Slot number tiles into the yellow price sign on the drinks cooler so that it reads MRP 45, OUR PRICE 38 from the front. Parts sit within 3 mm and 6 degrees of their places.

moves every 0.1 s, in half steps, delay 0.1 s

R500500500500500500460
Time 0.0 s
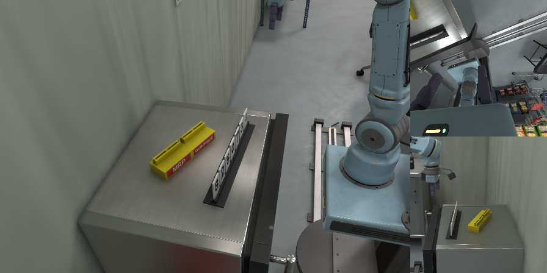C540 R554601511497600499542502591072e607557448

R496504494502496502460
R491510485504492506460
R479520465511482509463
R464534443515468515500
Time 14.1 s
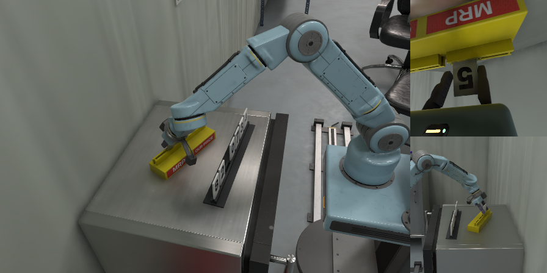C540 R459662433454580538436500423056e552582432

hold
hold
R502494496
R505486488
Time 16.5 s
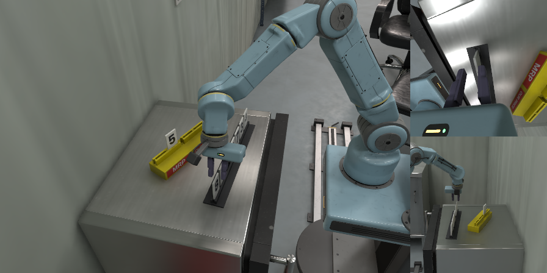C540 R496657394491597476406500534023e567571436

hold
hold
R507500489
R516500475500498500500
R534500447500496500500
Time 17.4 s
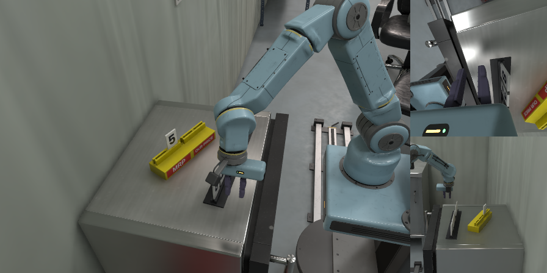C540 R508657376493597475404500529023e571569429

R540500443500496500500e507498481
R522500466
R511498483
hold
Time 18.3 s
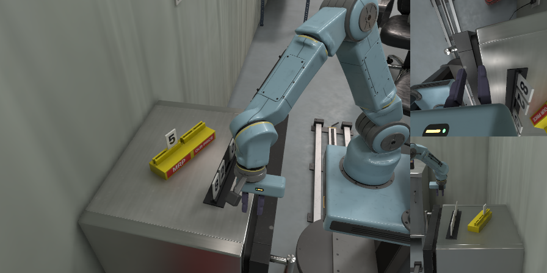C540 R516657365493597475403500526023e573568423

R557500464500498500500
R559500462500496500500
R550500468
R531500482
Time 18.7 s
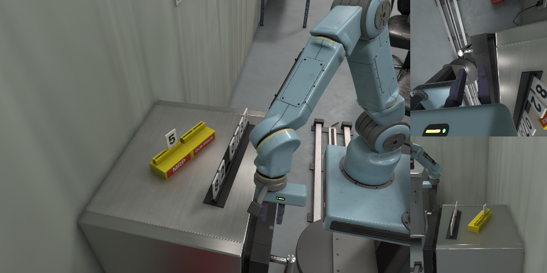C540 R527657357494597475403500524023e578566420

R515500489
R506500496
hold
hold
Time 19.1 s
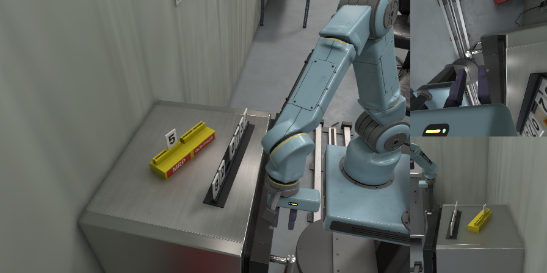C540 R531657354494597475403500524023e580565419

hold
R495500508
R488500521
R477500542
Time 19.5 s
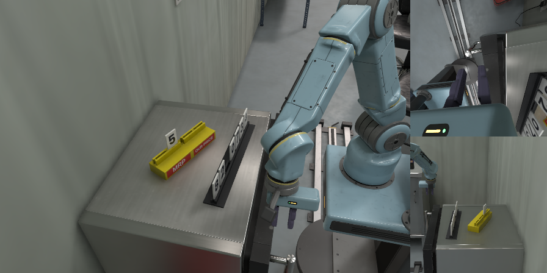C540 R531657356494597475403500524023e580565419

R466500561500502500500
R461500571500504500500
R461500571500504500500
R468500559
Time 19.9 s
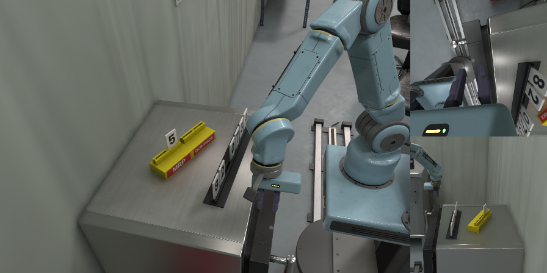C540 R523657369493597475403500525023e580564424

R475500544500502500500
R484500527
R493500513
hold
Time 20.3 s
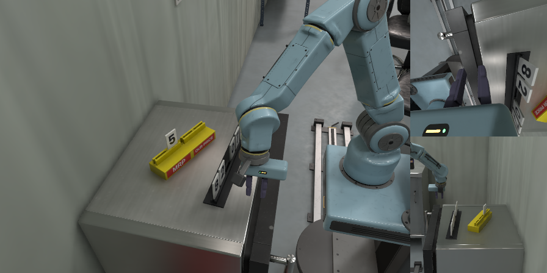C540 R519657377493597475404500526023e579564429

hold
hold
R490500507500502500500
R479500516
R458500531500504500500e475510518
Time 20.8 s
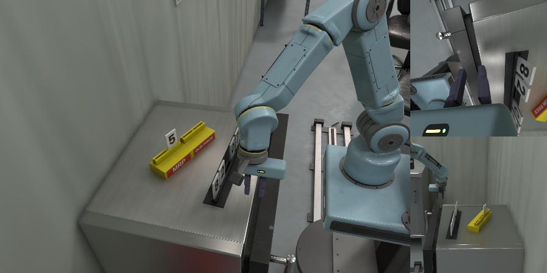C540 R517657378493597475404500527023e579564429

R439500543500506500500
R429502549500508500500
R429502549500508500500
R441500542500506500500
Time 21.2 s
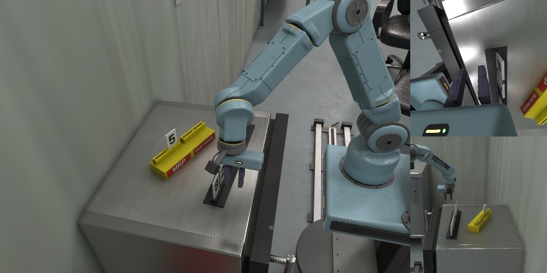C540 R504657388492597476405500532023e572568433

R456500533500504500500
R473500520
R487500509
hold
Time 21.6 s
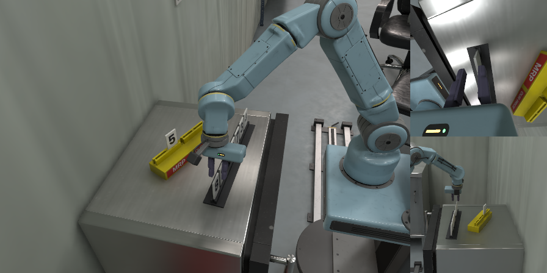C540 R496657394492597476406500534023e567571435

R500500500
hold
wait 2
R502510500
R504520502
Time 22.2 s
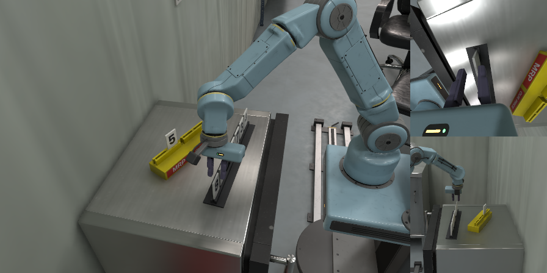C540 R496657394491597476406500534023e567571435

R504532502
R502540500
R502540498
R504534498
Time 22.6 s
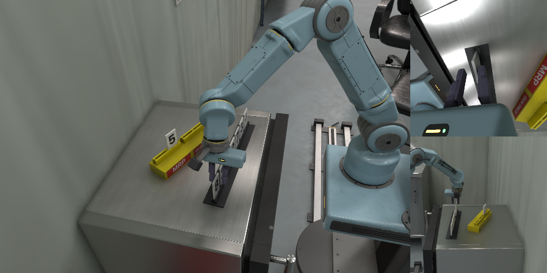C540 R496663394491597476406500534023e564572435

R504522500
R502512500
hold
hold
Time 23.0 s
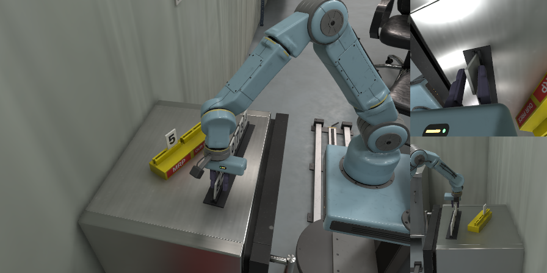C540 R497669394491597476406500534023e562574435

R500500500500500500477
hold
hold
hold
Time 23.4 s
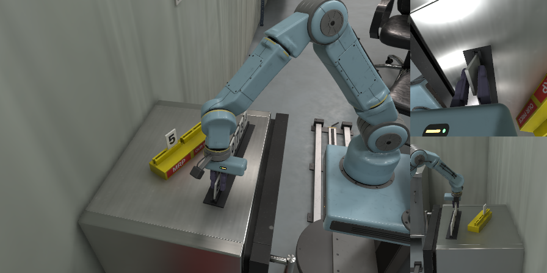C540 R497669394491597476406500534009e562574435

hold
hold
hold
hold
R500488500
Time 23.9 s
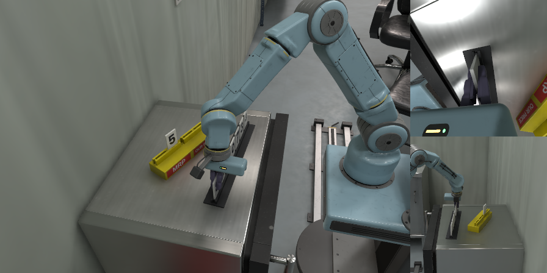C540 R497669394491597476406500534004e562574435

R500476500
R500462500e517490507
R498452500500502502500e521486506
R494448504502504506500
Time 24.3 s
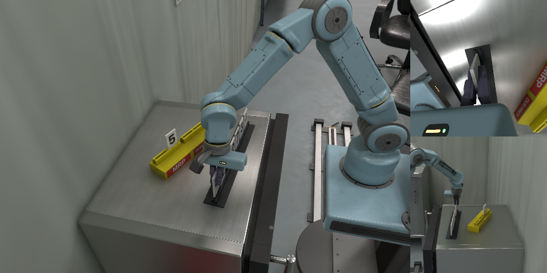C540 R497663394491597476406500534004e564572436

R489452509505506512500
R476462528510510523500
R470470552514516531500
R474476582516520533500
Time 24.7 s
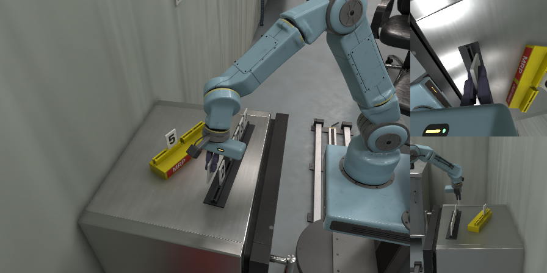C540 R493653399477596482409486540004e571568434

R480482610516520529500
R488490629511520517500
R492498641506520506500
R495504643499516492500
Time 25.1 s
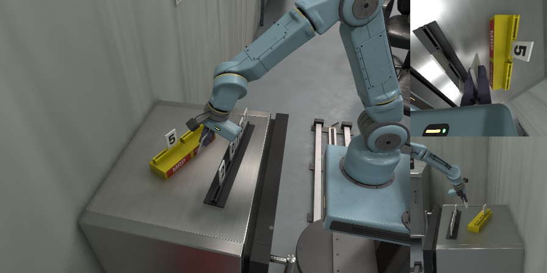C540 R489650423460591496420467550004e580564436

R494508639493514482500e479516566
R485514619482514477500e463528575
R479514594478512474500
R477512564478506476500
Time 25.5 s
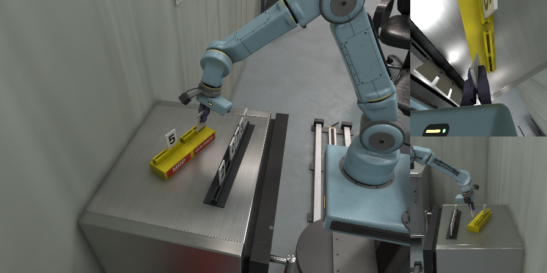C540 R487652451472596492423483561004e576567449

R481510538481504483500
R487506519487504489500
R492502507494502494500
hold
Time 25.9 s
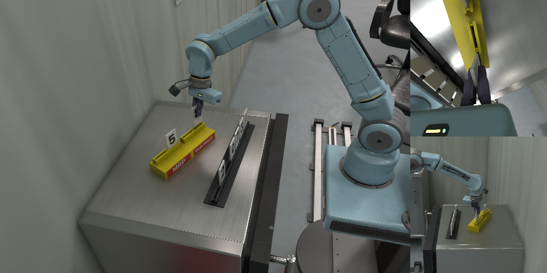C540 R483654459483597481424499565004e567574458

hold
R500500500
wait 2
R500504502
R500508502
R500514502
